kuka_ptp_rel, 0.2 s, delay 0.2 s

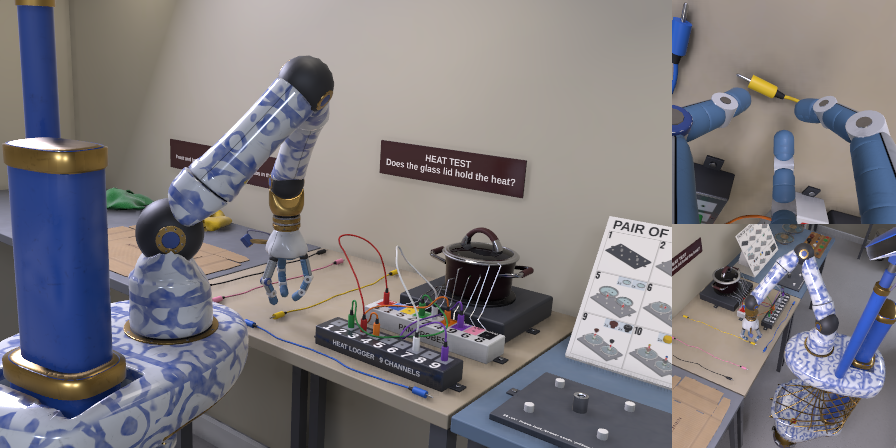R joints 46 40 59 125 -54 44 61, 435 11 51, 3 -1 -100, 98 -21 3, 34, tips 0 -38 147, 16 9 146, -17 9 146. Torso joints 561. Base. Camera -822 -814 590, 84 48 -24, 50 -87 4

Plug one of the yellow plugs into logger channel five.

GRIP(41.1)
